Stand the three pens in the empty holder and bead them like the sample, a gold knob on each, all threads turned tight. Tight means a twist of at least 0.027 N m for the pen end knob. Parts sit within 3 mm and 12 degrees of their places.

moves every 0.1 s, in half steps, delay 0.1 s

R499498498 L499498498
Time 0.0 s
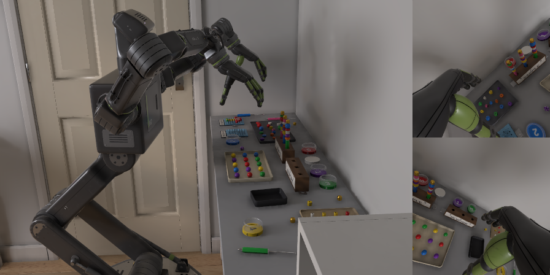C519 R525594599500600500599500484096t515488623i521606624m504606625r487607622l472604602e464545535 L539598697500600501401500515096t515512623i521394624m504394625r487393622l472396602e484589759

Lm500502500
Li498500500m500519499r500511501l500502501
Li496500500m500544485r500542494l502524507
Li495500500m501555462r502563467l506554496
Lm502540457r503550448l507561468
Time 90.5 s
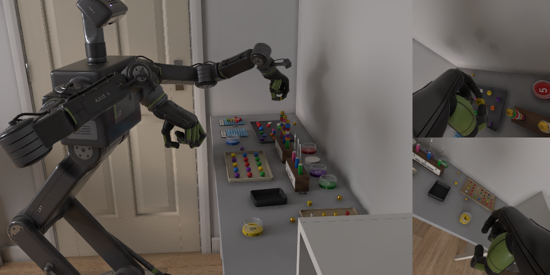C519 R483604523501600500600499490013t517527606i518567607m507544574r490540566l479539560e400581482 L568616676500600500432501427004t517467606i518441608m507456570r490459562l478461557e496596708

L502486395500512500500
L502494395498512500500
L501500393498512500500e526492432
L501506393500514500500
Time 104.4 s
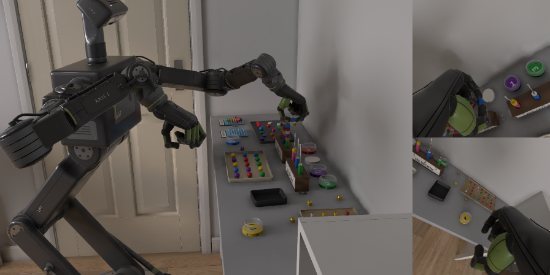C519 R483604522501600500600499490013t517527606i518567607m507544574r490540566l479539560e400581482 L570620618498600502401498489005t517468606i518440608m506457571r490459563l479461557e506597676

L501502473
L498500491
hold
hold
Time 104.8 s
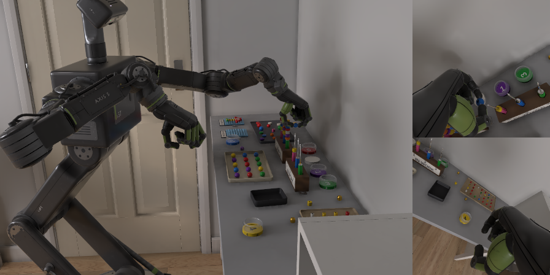C519 R483604522501600500600499490013t517527606i518567607m507544574r490540566l479539560e400581482 L570621610498600502401498489005t517468606i518440608m506457571r490459563l479461557e507596669

hold
hold
hold
L499498506
hold
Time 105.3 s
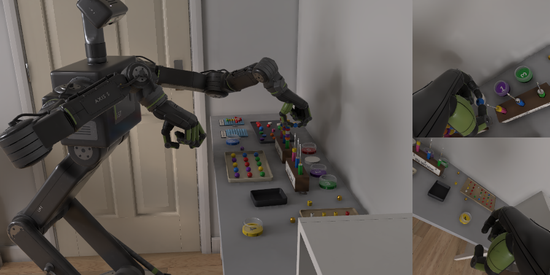C519 R483604522501600500600499490013t517527606i518567607m507544574r490540566l479539560e400581482 L570621610498600502401498489005t517468606i518440608m506457571r490459563l479461557e507596669

hold
hold
L500506502
L498514500
L498516500
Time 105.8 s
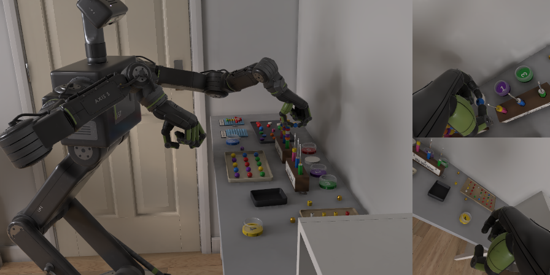C519 R483604522501600500600499490013t517527606i518567607m507544574r490540566l479539560e400581482 L570622610498600502401498489005t517468606i518440608m506457571r490459563l479461557e507597670

L498514500
L498510501
L499506504
L500506506
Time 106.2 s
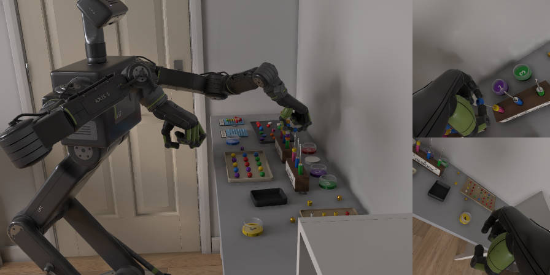C519 R483604522501600500600499490013t517527606i518567607m507544574r490540566l479539560e400581482 L570625610498600502401498489005t517468606i518440608m506457571r490459563l479461557e506599670

L502506507
L500506506
L499508506
L497514503
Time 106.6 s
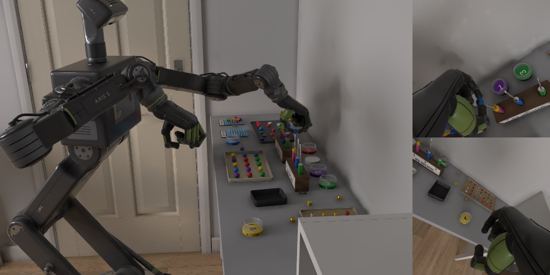C519 R483604522501600500600499490013t517527606i518567607m507544574r490540566l479539560e400581482 L570627611498600502401498489005t517468606i518440608m506457571r490459563l479461557e506600670

L498520501
L498522501
L498518501
L498510501
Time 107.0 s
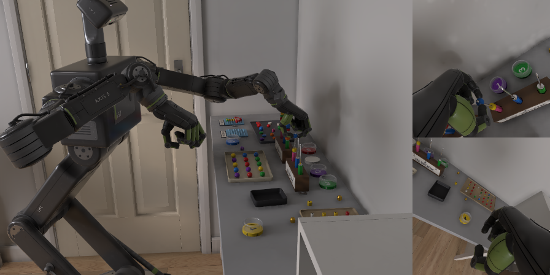C519 R483604522501600500600499490013t517527606i518567607m507544574r490540566l479539560e400581482 L570631611498600502401498489005t517468606i518440608m506457571r490459563l479461557e506602671

hold
hold
hold
Li500501500
Lt500501500i500499500
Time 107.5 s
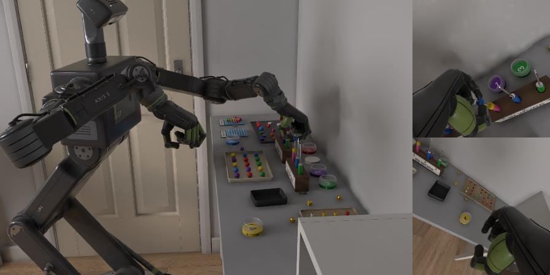C519 R483604522501600500600499490013t517527606i518567607m507544574r490540566l479539560e400581482 L570633611498600502401498489005t517468606i518440608m506457571r490459563l479461557e505603671

Lt500504502i500497500
Lt500504501
Lt500502500i499496500
L497496503t500499499i499498500m500500502r500500502l500500501
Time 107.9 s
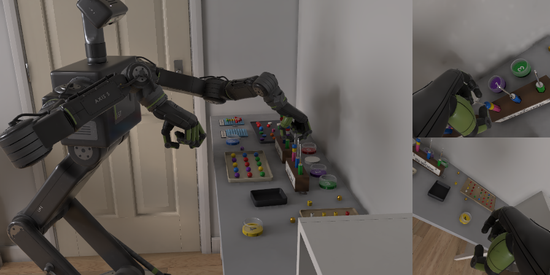C519 R483604522501600500600499490013t517527606i518567607m507544574r490540566l479539560e400581482 L570633611498600502401498489010t517471607i518437608m506457571r490459563l479461557e505603671

L499482504i500499499l500500502
L500464502m500500502
L499444504m500500502r500500501
L499434512t500501500i500499500r500501501l501500501
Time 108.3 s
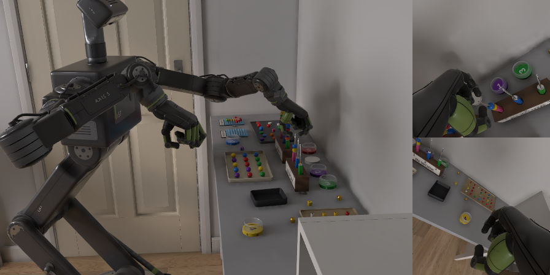C519 R483604522501600500600499490013t517527606i518567607m507544574r490540566l479539560e400581482 L570628611498600502401498489009t517470606i518436608m506457573r490459565l478461559e506601671

L499442535500498500500
L497458559500496500500
L497474582500496500500e494490563
L497482598500496500500
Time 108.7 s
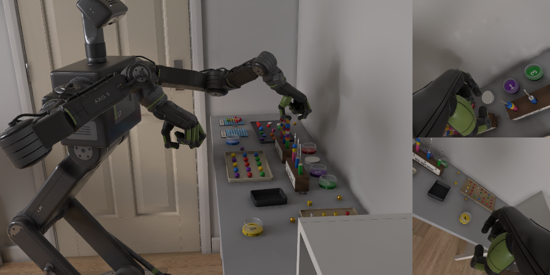C519 R483604522501600500600499490013t517527606i518567607m507544574r490540566l479539560e400581482 L570617620498600502401499487011t517471606i518435608m506457574r490460566l479461559e507596675

L495484606500496500500
L493486606498494500500
L495486606500494500500
L495486606500494500500
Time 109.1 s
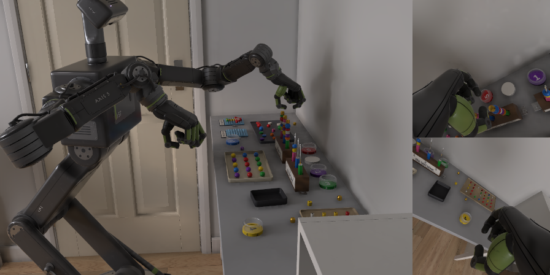C519 R483604523501600500600499490013t517527606i518567607m507544574r490540566l479539560e400581482 L570614643499600501401499483011t517471606i518435608m506457574r490460566l479461559e503596692

L495486606
L496486604500496500500e467488564
L496488596500494500500
L496490586500494500500
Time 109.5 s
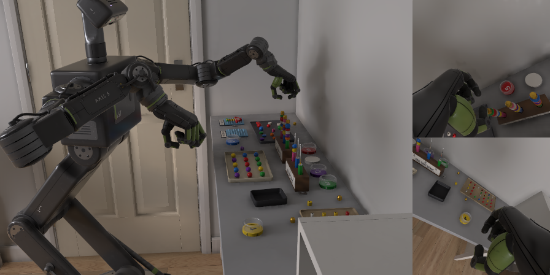C519 R483604523501600500600499490013t517527606i518567607m507544574r490540566l479539560e400581482 L569611666499600501402499479011t517471606i518435608m506457574r490460566l479461559e496595708

L498496565
L497502553500498500500
L497518553500496500500
L496530563
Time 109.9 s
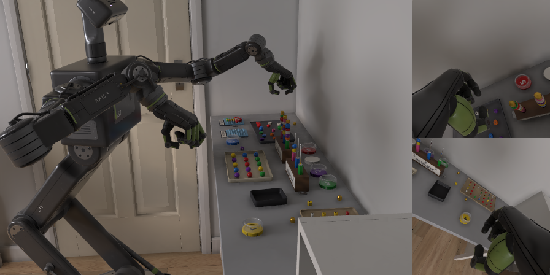C519 R483604523501600500600499490013t517527606i518567607m507544574r490540566l479539560e400581482 L569612680499600501403499477011t517471606i518435608m506457574r490460566l479461559e490594716

L496540580500496498500
L494548587499494498500
L494552589498494500500
L495552592500494500500
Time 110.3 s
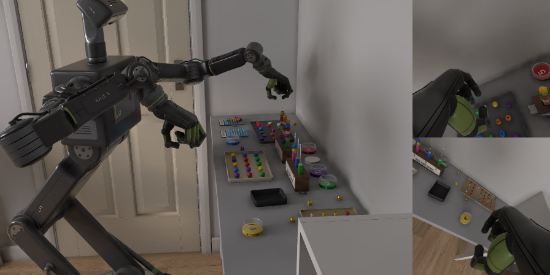C519 R483604523501600500600499490013t517527606i518567607m507544574r490540566l479539560e400581482 L569622698499600500404499473011t517471606i518435608m506457574r490460566l479461559e482596725

L495552590500494498500
L495552590500494498500e464492528
L495552590500494498500
L495550590500494498500
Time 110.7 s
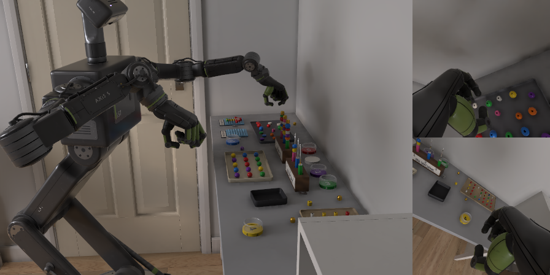C519 R483604523501600500600499490013t517527606i518567607m507544574r490540566l479539560e400581482 L569634718499600500405499469011t517471606i518435608m506457574r490460566l479461559e473596732

L495552590
L495550590500496498500
L496546581500494498500
L494538571500494498500
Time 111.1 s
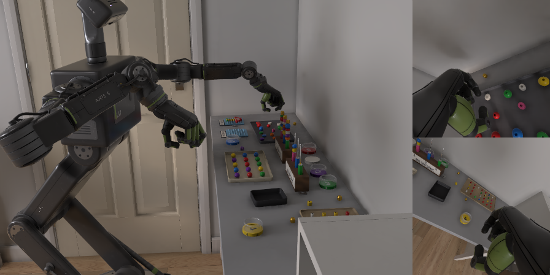C519 R483604523501600500600499490013t517527606i518567607m507544574r490540566l479539560e400581482 L568646738500600500406500466011t517471606i518435608m506457574r490460566l479461559e469596734

L495530552
L498518532500498500500
L498506514
hold
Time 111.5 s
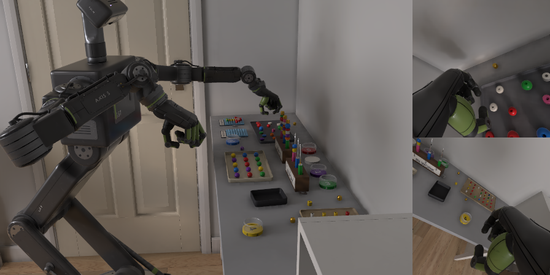C519 R483604523501600500600499490013t517527606i518567607m507544574r490540566l479539560e400581482 L568653748500600499407499464011t517471606i518435608m506457574r490460566l479461559e469598734

hold
hold
L498498500
hold
L499506498
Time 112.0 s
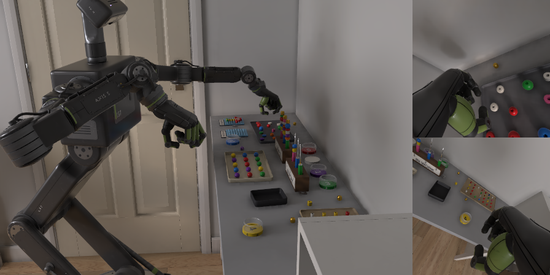C519 R483604523501600500600499490013t517527606i518567607m507544574r490540566l479539560e400581482 L568653748500600499407500464011t517471606i518435608m506457574r490460566l479461559e469598733

L498520493
L496532493
L496540493
L497536495
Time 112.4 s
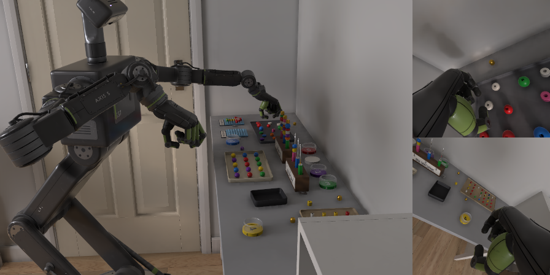C519 R483604523501600500600499490013t517527606i518567607m507544574r490540566l479539560e400581482 L568658747500600499407500463011t517471606i518435608m506457574r490460566l479461559e469600733

L499524498
L498512500
hold
hold
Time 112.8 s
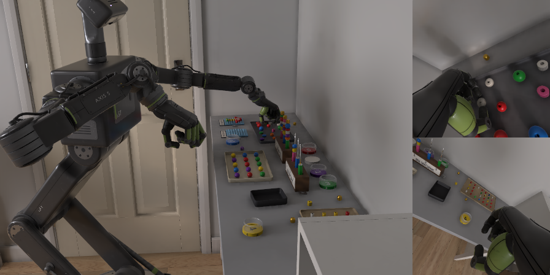C519 R483604523501600500600499490013t517527606i518567607m507544574r490540566l479539560e400581482 L568664747500600499407500464011t517471606i518435608m506457574r490460566l479461559e470603732

Lt500495500i500505500
hold
Li500505500
Lt500501500i500501500
Lt500502499i500501499m500500499r500500499l500500499
hold
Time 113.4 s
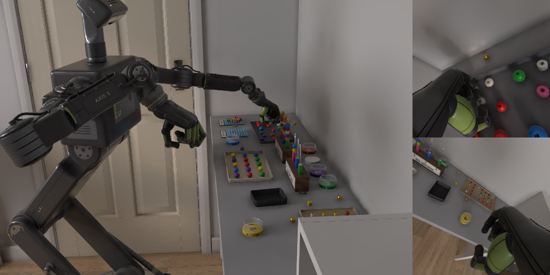C519 R483604523501600500600499490013t517527606i518567607m507544574r490540566l479539560e400581482 L568664747500600499407500464006t517468607i518438608m506457574r490460566l479461559e470603732

Lt501500500i500502499m500500498r500500498l500500498
hold
Lt500499500
hold
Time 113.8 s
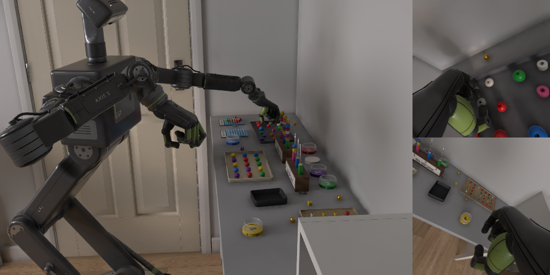C519 R483604523501600500600499490013t517527606i518567607m507544574r490540566l479539560e400581482 L568664747500600499407500464006t518469606i518439607m506457572r490460564l478461558e470603732

hold
L500498498r500499500
L499498496
hold
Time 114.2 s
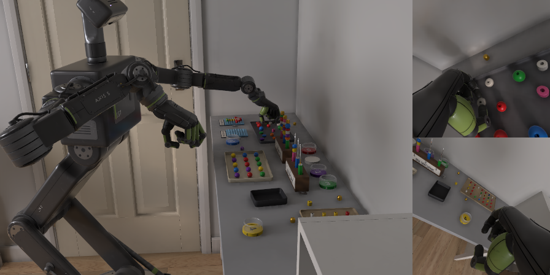C519 R483604523501600500600499490013t517527606i518567607m507544574r490540566l479539560e400581482 L568664747500600499407500464006t517468606i518439608m506457572r490460564l478461557e470603732

hold
hold
L500488500
L498474500
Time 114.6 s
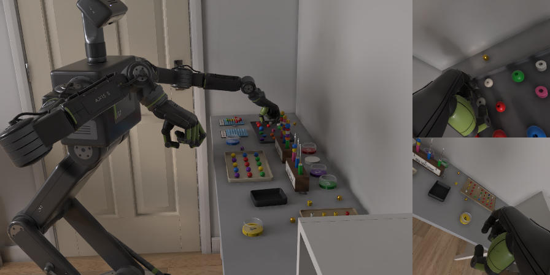C519 R483604523501600500600499490013t517527606i518567607m507544574r490540566l479539560e400581482 L568664746500600499407500464006t517468606i518439608m506457572r490459564l478461557e470603732

L498456500
L499442496
L499430479
L500426461
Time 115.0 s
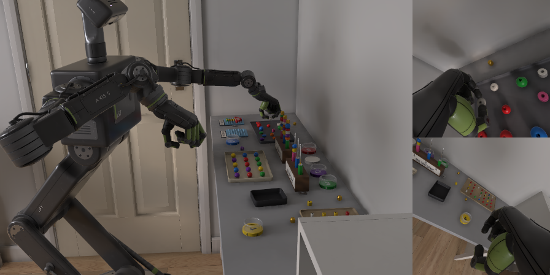C519 R483604523501600500600499490013t517527606i518567607m507544574r490540566l479539560e400581482 L568656746500600499407500463006t517468606i518439608m506457572r490459564l478461557e469600733

L502432436
L501444418498500501500
L501446409e516490494
L502446405497500503500
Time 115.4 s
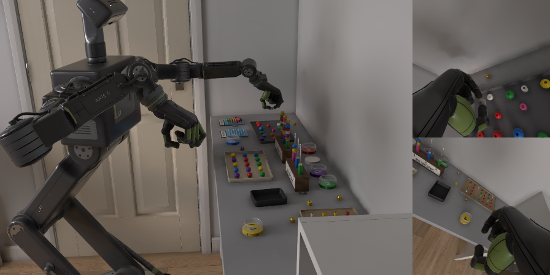C519 R483604523501600500600499490013t517527606i518567607m507544574r490540566l479539560e400581482 L568641734500600499407500463006t517468606i518439608m506457572r490459564l478461557e469596734

L501448407
L503448410
L503446410498500501500
L501448407
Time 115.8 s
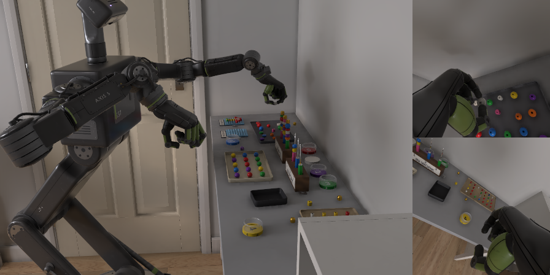C519 R483604523501600500600500490013t517527606i518567607m507544574r490540566l479539560e400581482 L568630713499600498407498463006t517468606i518439608m506457572r490459564l478461557e475596731

L501450407498502501500
L502452405497502503500
L500460405e546492456
L501466399498500501500
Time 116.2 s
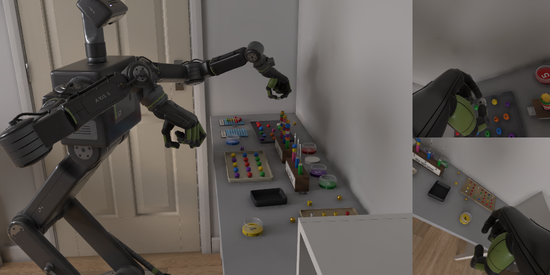C519 R483604523501600500600500490013t517527606i518567607m507544574r490540566l479539560e400581482 L569619693497600496407496464006t517468606i518439608m506457572r490459564l478461557e484596722

L501476399
L502488397498500501500
L501496399
L502500397498500501500
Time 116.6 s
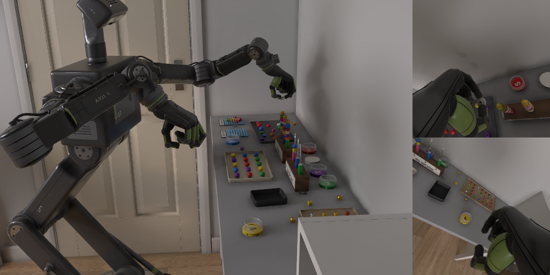C519 R483604523501600500600499490013t517527606i518567607m507544574r490540566l479539560e400581482 L569614670497600495407495463006t517468606i518439608m506457572r490459564l478461557e494596710

L500502395
L500504397498500501500
L501508399e529494427
L501512399498500501500
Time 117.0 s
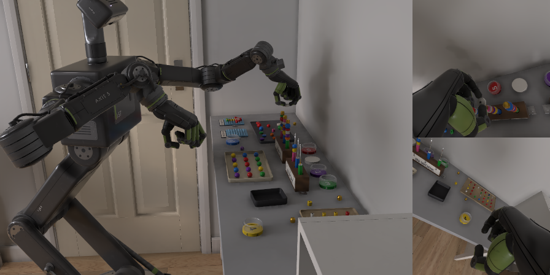C519 R483604522501600500600499490013t517527606i518567607m507544574r490540566l479539560e400581482 L569614647495600494407493463006t517468606i518439608m506457572r490459564l478461557e502597694

L501516399
L501518401
L502518412498500500500
L501516424498500501500
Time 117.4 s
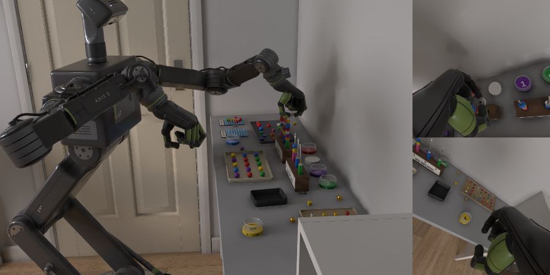C519 R483604522501600500600499490013t517527606i518567607m507544574r490540566l479539560e400581482 L570618624494600493407492463006t517468606i518439608m506457572r490459564l478461557e506596677

L500512444
L499506465
L500500485
hold
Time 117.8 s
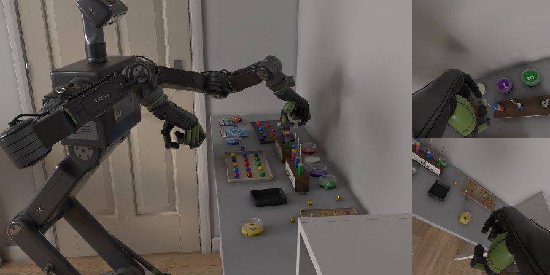C519 R483604522501600500600499490013t517527606i518567607m507544574r490540566l479539560e400581482 L570621610493599492407491464006t517468606i518439608m506457572r490459564l478461557e507596665

hold
L497498503
L497500503
L499504506496500507500
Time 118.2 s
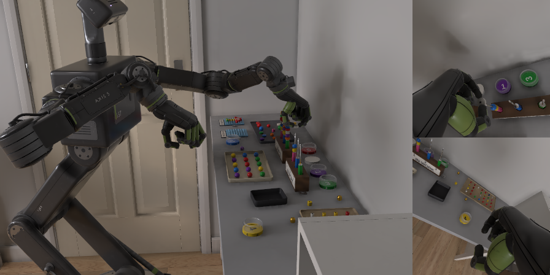C519 R483604522501600500600499490013t517527606i518567607m507544574r490540566l479539560e400581482 L570621610494599492407491464006t517468606i518439608m506457572r490459564l478461557e507596665

L500508508495500513500
L500512506
L499514504
L497512503
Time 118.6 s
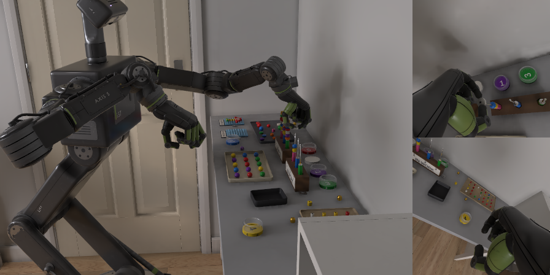C519 R483604522501600500600499490013t517527606i518567607m507544574r490540566l479539560e400581482 L570623610488599490408485464006t517468606i518439608m506457572r490459564l478461557e507596664

L497508505
L499506506t501499500
L500506506
L501506504
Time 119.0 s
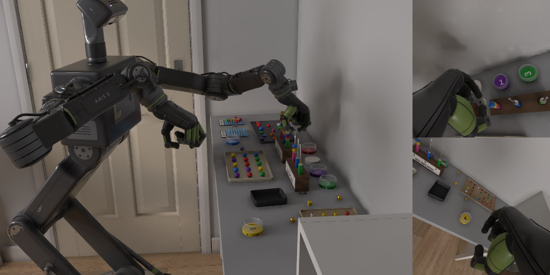C519 R483604522501600500600499490013t517527606i518567607m507544574r490540566l479539560e400581482 L570626611488599490408485464005t518468606i518439608m506457572r490459564l478461557e507598665

L499506504i500502500
L497512503
L497520503
L498526501e499506504
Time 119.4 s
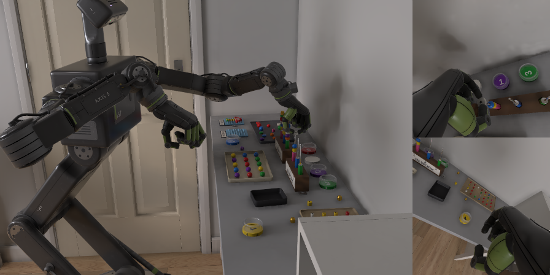C519 R483604522501600500600499490013t517527606i518567607m507544574r490540566l479539560e400581482 L570628611488599490408485464005t518468606i518440608m506457572r490459564l478461557e506599666

L498528501t499499499e497510505
L498524501
L498520501
L498510501
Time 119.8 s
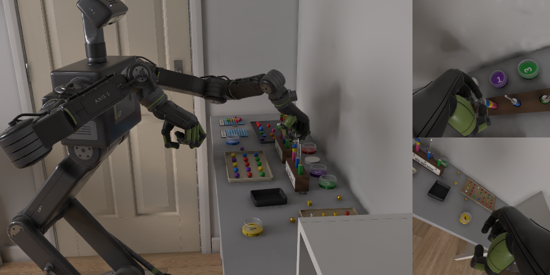C519 R483604522501600500600499490013t517527606i518567607m507544574r490540566l479539560e400581482 L570634611488599490408485464005t518468606i518440608m506457572r490459564l478461557e506602667

hold
hold
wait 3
L499498506
hold
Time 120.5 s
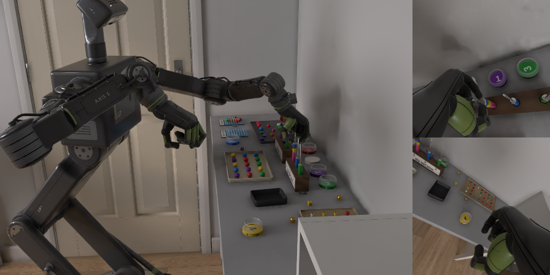C519 R483604522501600500600499490013t517527606i518567607m507544574r490540566l479539560e400581482 L570636611488599490408485464005t517468606i518440608m506457572r490459564l478461557e505603667

hold
hold
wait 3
Li500501500
Lt500501500i500499500
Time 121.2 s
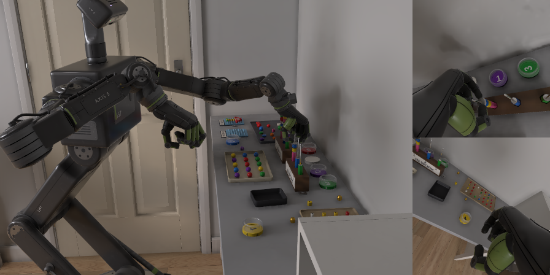C519 R483604522501600500600499490013t517527606i518567607m507544574r490540566l479539560e400581482 L570636612488599490408485464005t517468606i518440608m506457572r490459564l478461557e505603667

Lt500503501i500498500
Lt500504500i500496500
Lt500502500i499496500m500500501
Lr500500501l500500501
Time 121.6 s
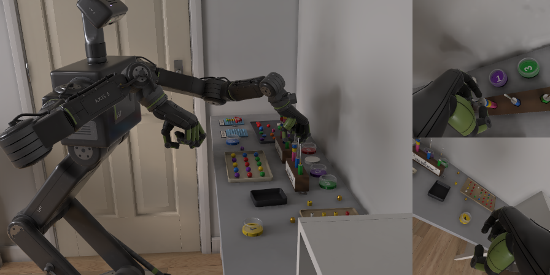C519 R483604522501600500600499490013t517527606i518567607m507544574r490540566l479539560e400581482 L570636612488599490408485464010t517471607i518437608m506457572r490459564l478461557e505603667

Lm500500502r500500502l500500502
hold
L498486501
L500470502
L500446502i500500499
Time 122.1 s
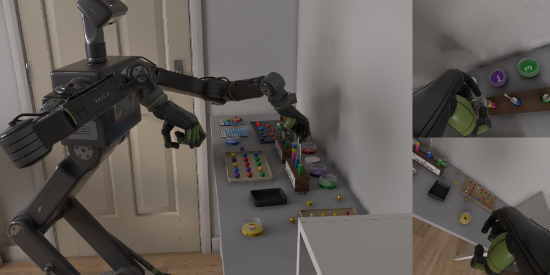C519 R483604522501600500600499490013t517527606i518567607m507544574r490540566l479539560e400581482 L570635612488599490408485464011t517471607i517435608m506457574r490459565l478461559e506602667

L499426504m500499501
L497424518500498500500
L494438540500494500500t500501500i500499500
L491458566500490500500
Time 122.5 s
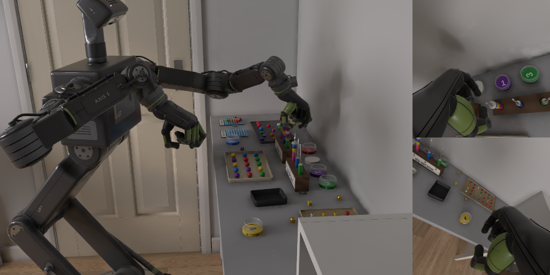C519 R483604522501600500600499490013t517527606i518567607m507544574r490540566l479539560e400581482 L570621613488599490408485463011t517471607i517434608m506457574r490459565l478461559e507596666

L487474592502486499500e495498567
L483484605502484499500e490502578
L484484610502482499500e484504578
L484484610502482499500e481502576
